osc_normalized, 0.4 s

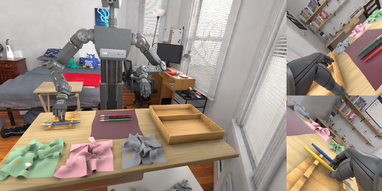R 475 -305 28, 31 0 -95, 95 0 31, 7, tips 13 28 104, 20 47 106, 5 48 105, -8 34 52, -18 33 47. L 360 196 128, 26 0 -97, -97 0 -26, 81, tips 13 10 103, 18 -89 104, 3 -90 105, -11 -90 102, -24 -88 86. Base. Camera 1273 -71 499, -89 26 -37, 25 96 8

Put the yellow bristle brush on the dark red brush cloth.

[0.002, 0.008, 0.068, 0.000, 0.000, 0.000, 1.00, 0.000, 0.000, 0.000, 0.000, 0.000, 0.000, 0.000, 0.000, 0.000, 0.000, 0.000, 0.000, 0.000, 0.000, 0.000, 0.000, 0.000, 0.000, 0.000, 0.000, 0.000, -1.00, 0.000, 0.000, 0.000, 0.000, 0.000, 0.000, 0.000, 0.000, 0.000, 0.000, 0.000, 0.000, 0.000, 0.000, 0.000, 0.000, 0.000, 0.000]
